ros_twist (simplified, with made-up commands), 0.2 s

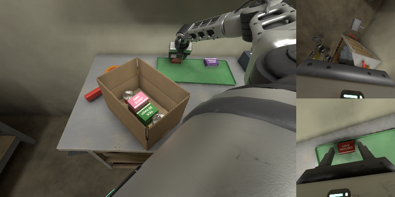R 466 -625 859, 30 -33 -89, -74 -67 0, 73. L 388 351 1092, 22 -13 -97, 84 -48 26, 0. Base. Head -43 53. Camera 94 -50 1338, 44 -41 -80, -68 -73 0

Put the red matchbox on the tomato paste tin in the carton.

right_twist: {linear: {x: 0.002, y: 0.001, z: -0.065}, angular: {x: 0.00, y: 0.00, z: 0.00}}
right_gripper: {position: 0.073}
left_twist: {linear: {x: 0.000, y: 0.000, z: 0.000}, angular: {x: 0.00, y: 0.00, z: 0.00}}
left_gripper: {position: 0.000}
cmd_vel: {linear: {x: 0.000, y: 0.000}, angular: {z: 0.00}}
head: {pan: 0.00, tilt: 0.00}
